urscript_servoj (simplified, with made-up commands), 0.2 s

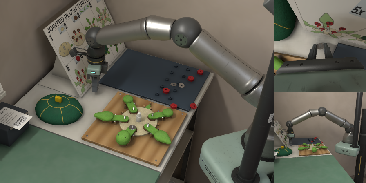R joints -44 56 -4 62 4 63 -24, 542 448 21, 0 0 -100, 89 -45 0, 22. Torso joints 452. Base. Camera -821 904 1104, 72 -34 -61, -38 -92 6
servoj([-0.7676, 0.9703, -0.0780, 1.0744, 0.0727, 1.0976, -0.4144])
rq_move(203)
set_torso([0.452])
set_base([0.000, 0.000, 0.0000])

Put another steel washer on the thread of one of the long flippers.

servoj([-0.7887, 0.8568, -0.0772, 1.2168, 0.0671, 1.0710, -0.3991])
rq_move(255)
set_base([0.000, 0.000, -0.0003])
